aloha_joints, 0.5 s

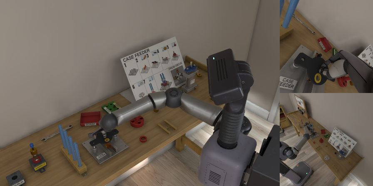R joints 103 1 70 65 -111 -84 101, 613 45 85, 5 -4 -100, 82 -57 7, 0, tips 13 29 104, 14 45 105, 6 38 52, -8 36 47. Torso joints 721. Base. Camera -138 742 1079, 48 -64 -60, -81 -59 -3
[1.790, 0.017, 1.220, 1.127, -1.934, -1.460, 1.759, 0.00, 0.013, 0.029, 0.104, 0.014, 0.045, 0.105, 0.006, 0.038, 0.052, -0.008, 0.036, 0.047, 0.721, 0.000, 0.000, 0.000]

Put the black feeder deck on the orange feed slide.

[1.779, 0.023, 1.206, 1.140, -1.944, -1.432, 1.758, 0.00, 0.015, 0.039, 0.101, 0.016, 0.036, 0.102, 0.006, 0.038, 0.053, -0.008, 0.036, 0.047, 0.721, 0.000, 0.000, 0.000]
